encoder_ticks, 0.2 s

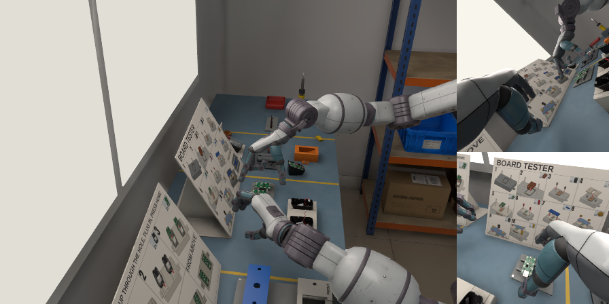R joints 65 39 -42 96 50 -59 42, 810 -135 866, -2 42 -91, 100 6 0, 79, tips 21 -9 153, 21 127 154, 8 54 93. L joints 46 26 -17 95 77 -36 -56, 829 119 889, 59 -40 -70, -40 61 -68, 57, tips 21 -19 153, 30 -97 155, 5 -97 154. Torso joints 461. Base. Camera 709 1095 1660, 15 -86 -49, -99 -17 0
2784,2490,1572,3142,2621,1379,2531,79,21,-9,153,21,127,154,8,54,93,2568,2341,1856,3131,2928,1639,1413,57,21,-19,153,30,-97,155,5,-97,154,461,0,0,2048

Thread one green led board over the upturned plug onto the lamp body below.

2775,2481,1567,3133,2604,1390,2533,64,21,3,153,21,117,154,8,54,92,2568,2341,1856,3131,2928,1639,1413,57,21,-19,153,30,-97,155,5,-97,155,461,0,0,2048
